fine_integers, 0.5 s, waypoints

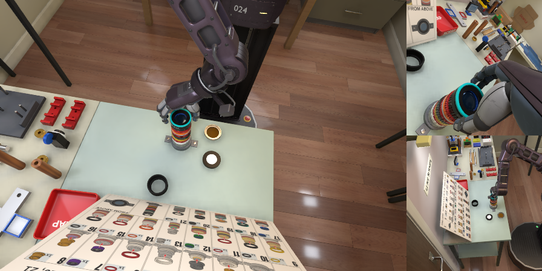R 427 -135 142, 0 0 -100, 21 -98 0, 60, tips 13 3 105, 20 75 105, 5 76 105, -8 35 48, -18 34 44. Base. Camera 712 -69 621, -46 0 -89, -16 98 8
42727,-13481,14179,-31238,-3312,17,5984,1329,310,10451,2014,7541,10521,450,7566,10522,-798,3482,4811,-1846,3424,4353,0,0,0

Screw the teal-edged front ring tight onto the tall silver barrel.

42606,-13529,14206,-25522,-18206,58,6039,1229,310,10451,2010,7651,10519,531,7635,10519,-799,3350,5310,-1782,3226,4962,-4,0,1
